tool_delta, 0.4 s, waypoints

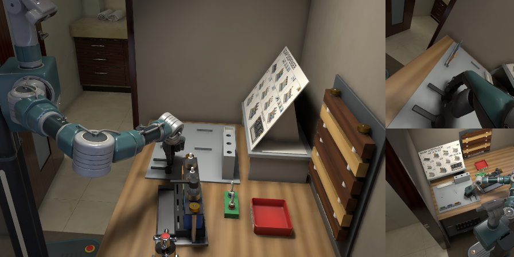R -69 721 1100, 0 100 0, 6 0 100, 17, tips 15 30 124, 24 61 125, 6 62 125, -10 42 56, -22 42 51. Base. Camera 750, 1 47 88, 100 -2 0

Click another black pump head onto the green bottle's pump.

R498497476500500500485t501512497i499496499m500494498r500502499l500500500 B500500500
